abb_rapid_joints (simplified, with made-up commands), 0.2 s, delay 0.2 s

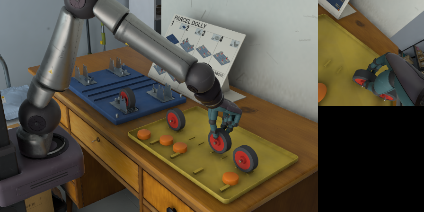R joints 31 25 -18 97 53 44 -82, 489 -291 83, 0 0 -100, 100 3 0, 20, tips 14 28 124, 24 63 126, 6 64 125, -10 41 57, -22 42 51. Torso joints 524. Base. Camera -258 -977 661, 54 71 -44, 80 -60 0
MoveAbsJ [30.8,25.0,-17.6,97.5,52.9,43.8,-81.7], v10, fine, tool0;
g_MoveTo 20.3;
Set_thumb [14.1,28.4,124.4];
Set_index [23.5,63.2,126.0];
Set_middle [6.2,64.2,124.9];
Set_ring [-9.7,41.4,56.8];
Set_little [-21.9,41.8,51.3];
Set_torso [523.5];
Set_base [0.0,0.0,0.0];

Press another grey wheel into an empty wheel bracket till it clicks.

MoveAbsJ [20.8,15.2,-19.9,96.9,40.8,45.9,-63.2], v300, fine, tool0;
g_MoveTo 5.3;
Set_thumb [17.5,54.8,114.8];
Set_index [21.9,48.5,121.1];
Set_middle [5.5,53.0,120.5];
Set_ring [-10.7,42.3,56.0];
Set_little [-21.4,41.2,51.7];
Set_base [0.0,-0.1,0.0];
